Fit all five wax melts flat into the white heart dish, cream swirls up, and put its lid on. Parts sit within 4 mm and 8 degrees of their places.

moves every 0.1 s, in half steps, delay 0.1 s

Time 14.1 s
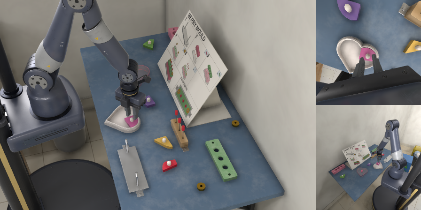C545 R466803540500600500583500444024e430668542

R572466443500538500500
R586480428500548500500
R590490424500552500500
R590494426498550500500
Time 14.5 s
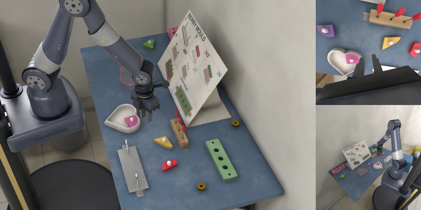C545 R484798525500600501559501419024e435672534

R572510441498538500500
R552526458500528498500
R525530478500516498500
R507524493
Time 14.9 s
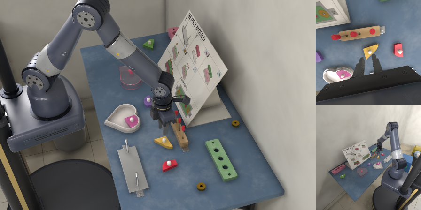C545 R496802515500600501539501408024e443679529

R500516500498502500500
hold
R500502500
hold
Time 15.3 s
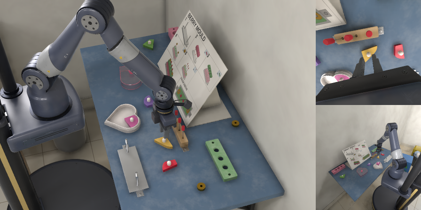C545 R496805515500600500539500408024e445680529

R498500500
hold
hold
hold
R498498500
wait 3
R498518500
R498536498
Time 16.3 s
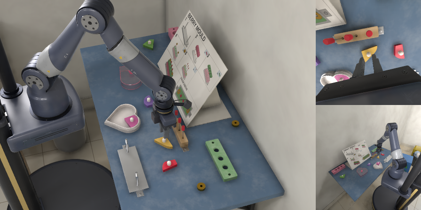C545 R496805515500600500539500408024e446681529

R498536498
R498526500
R498514500500500498500
R498508500
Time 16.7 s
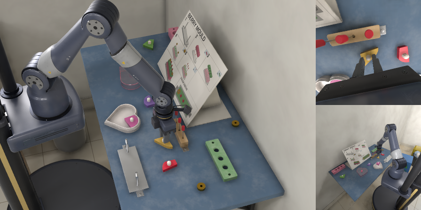C545 R496812515500600500539500408024e449684528

hold
hold
hold
R500498500500500500476
hold
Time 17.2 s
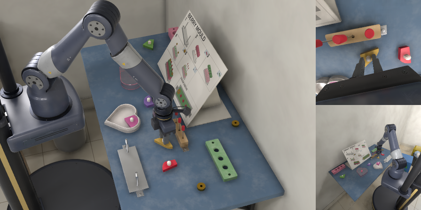C545 R496813515500600500539500408023e449684528

hold
hold
hold
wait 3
R496478501
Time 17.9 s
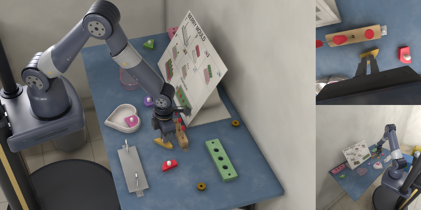C545 R496813515500600500539500408013e449685528

R489456506
R466448517500498500500
R442452531500496500500
R421462542500494500500
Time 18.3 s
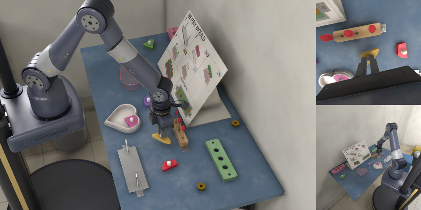C545 R491804518500600500540500408013e440676531

R406472550500494502500
R403476553502494502500
R405478553502494500500
R408484550500494500500
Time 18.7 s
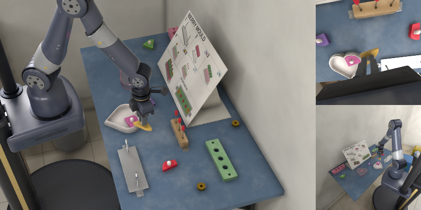C545 R471798529501600500544500410013e425666537

R416496545500494502500
R440518531
R466536517
R485546508500498500500
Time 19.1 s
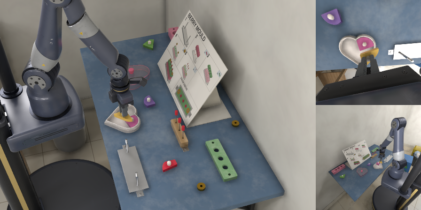C545 R456799538500600500547500412013e422664541

R496542503
R500526500500500500500
hold
hold
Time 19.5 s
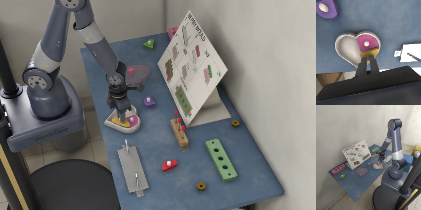C545 R455807538500600500547500412013e429668540

hold
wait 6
R500500498
hold
hold
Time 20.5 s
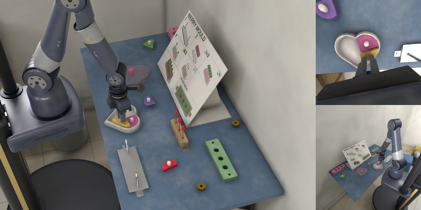C545 R455807538500600500547500412013e429668540

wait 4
R500498500500502500500
R500496500
R500502500
R500510500
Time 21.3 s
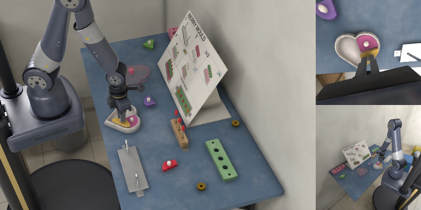C545 R455807538500600500546500411013e429668540

R500514500
R500516500
R500516500
R500512500
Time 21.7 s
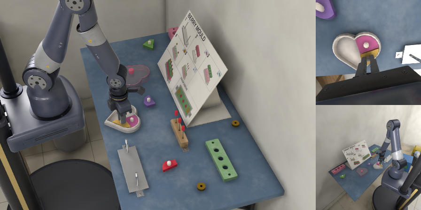C545 R455810538500600500546500411013e433670540

R500506500
hold
hold
R500502498500500500511
hold
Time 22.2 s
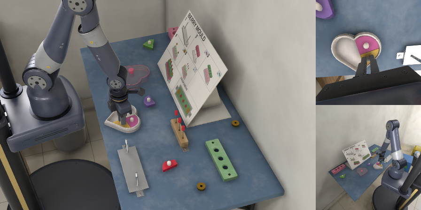C545 R455811538500600500546500411013e434670540

hold
R498500500
hold
hold
hold
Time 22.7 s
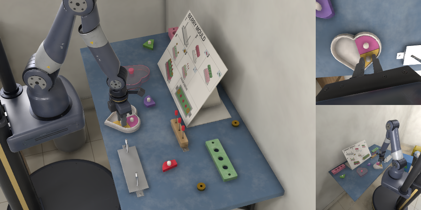C545 R455811538500600500546500411024e434671540

R500474500500502500500
R503450495
R519446477500506500500
R540456456500510500500
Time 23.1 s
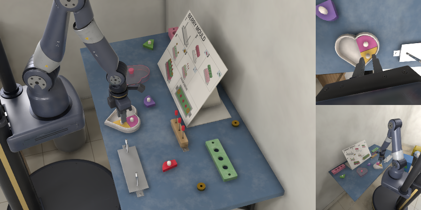C545 R457803536500600500544500410024e425666540

R563470434500514500500
R577484418500518500500
R582492411500518500500
R581494409500520500500
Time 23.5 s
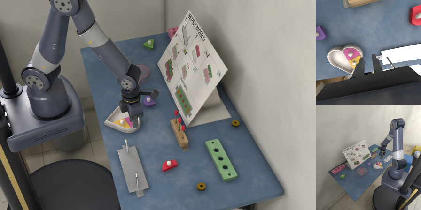C545 R472798519500600500533500406024e428668532

R581494409500520500500
R582494411498520500500
R580496413498520500500
R576500416498518498500
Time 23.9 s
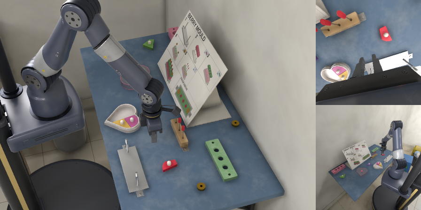C545 R492797497499600501516501401024e438676522

R562514430500514498500
R545528449500510500500
R524530472498506500500
R509526491
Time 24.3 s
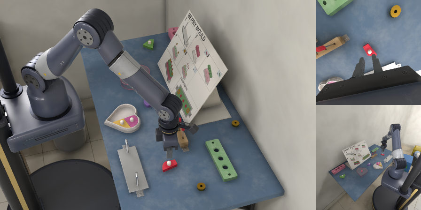C545 R501802487499600501510501400024e446686515

R500516500
R498508502500500498500
hold
hold
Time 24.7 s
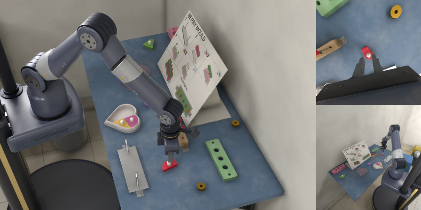C545 R501805487500600500509500400024e447687514

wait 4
R498498502
hold
R498498500
hold
R498502500
R496518501
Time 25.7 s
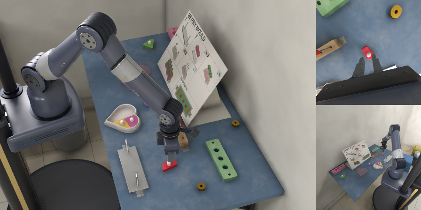C545 R501805487500600500509500400024e447687514

R494534499
R494536499
R496528501
R498516502
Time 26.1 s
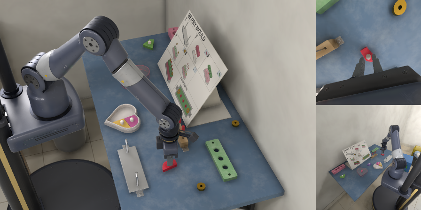C545 R500811487500600500509500400024e449690513

R500508500
R500502500
hold
hold
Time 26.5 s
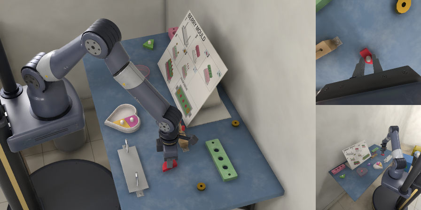C545 R500813487500600500509500400024e450691512

R498498500500500500476
hold
hold
hold
hold
